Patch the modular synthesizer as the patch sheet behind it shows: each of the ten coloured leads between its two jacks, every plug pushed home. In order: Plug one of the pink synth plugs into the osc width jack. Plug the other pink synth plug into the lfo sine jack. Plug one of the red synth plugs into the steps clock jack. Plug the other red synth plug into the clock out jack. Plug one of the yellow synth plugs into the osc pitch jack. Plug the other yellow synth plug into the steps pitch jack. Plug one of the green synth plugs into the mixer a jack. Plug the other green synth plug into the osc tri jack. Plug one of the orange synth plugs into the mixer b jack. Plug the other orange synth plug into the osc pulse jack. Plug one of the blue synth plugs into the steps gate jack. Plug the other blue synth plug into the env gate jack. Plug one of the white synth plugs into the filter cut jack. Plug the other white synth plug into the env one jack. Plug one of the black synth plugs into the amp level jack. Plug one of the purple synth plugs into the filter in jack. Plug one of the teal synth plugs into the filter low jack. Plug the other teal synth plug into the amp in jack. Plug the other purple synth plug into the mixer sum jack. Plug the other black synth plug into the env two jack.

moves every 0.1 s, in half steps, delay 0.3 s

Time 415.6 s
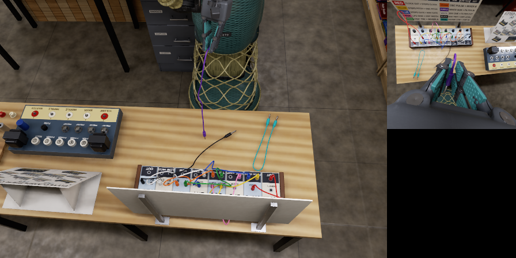C562 R499693427481590460409500542012e415675513

R388498508
R394496508
R406498505
R418500504e452530524
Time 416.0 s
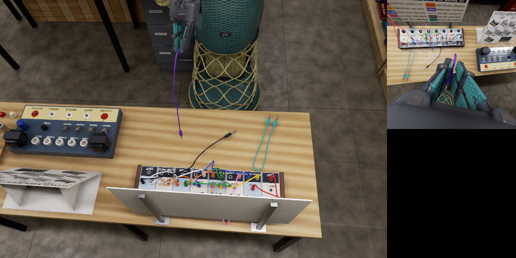C562 R474693428482590460409500542012e399681522

R428500503
R438500505
R450512504
R458528503
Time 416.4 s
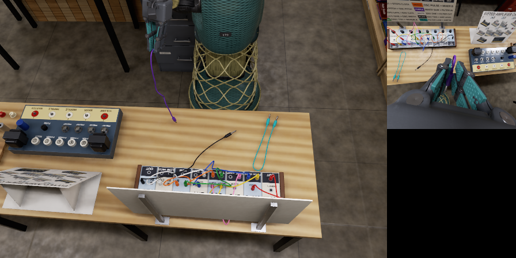C562 R454693430482590460409500542012e386687529

R466556500
R474578500
R482570501
R490542501
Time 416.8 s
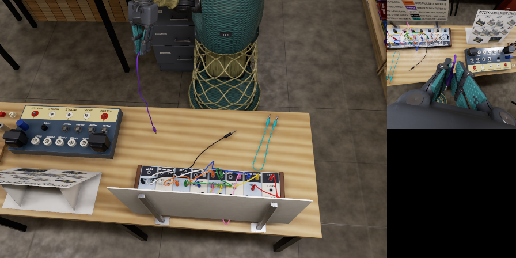C562 R443697430481590460409500542012e378692533

R498516502
hold
hold
hold
